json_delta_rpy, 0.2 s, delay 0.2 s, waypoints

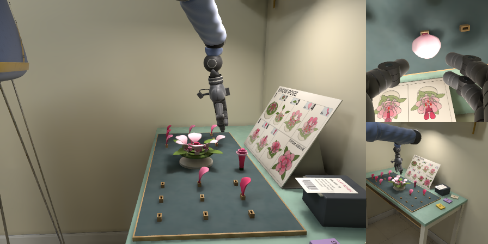R 903 28 911, 17 -3 -99, 44 89 5, 50, tips 0 -37 177, 15 35 178, -15 35 178. Base. Camera 437 -926 1174, 28 93 -23, 96 -29 -2

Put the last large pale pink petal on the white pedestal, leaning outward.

{"arm": {"position": {"x": 0.2, "y": -1.3, "z": -9.3}, "rotation": {"roll": -0.2, "pitch": -0.6, "yaw": 0.1}, "thumb": {"thumb_x": 0.0, "thumb_y": -0.4, "thumb_z": 0.0}, "index": {"index_x": 0.0, "index_y": -0.2, "index_z": 0.0}, "middle": {"middle_x": 0.0, "middle_y": 0.0, "middle_z": 0.1}}, "base": {"forward": 0.0, "left": 0.1, "turn_left": 0.1}}
